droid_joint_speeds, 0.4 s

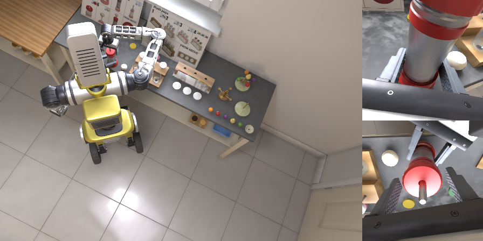R joints 84 37 -88 112 -95 90 -75, 395 -115 149, 0 0 -100, 51 86 0, 73. L joints 8 9 -40 99 -126 41 -44, 394 -114 48, 33 -87 -36, -94 -35 0, 53. Torso joints 391. Base. Camera -593 -64 1734, 26 -21 -94, -28 -95 14

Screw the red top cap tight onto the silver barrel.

[0.03, 0.01, -0.03, 0.00, 0.02, -0.02, -2.15, 0.33, 0.00, 0.00, 0.00, 0.00, 0.00, 0.00, 0.00, 0.67, 0.000, 0.000, 0.000, 0.000]
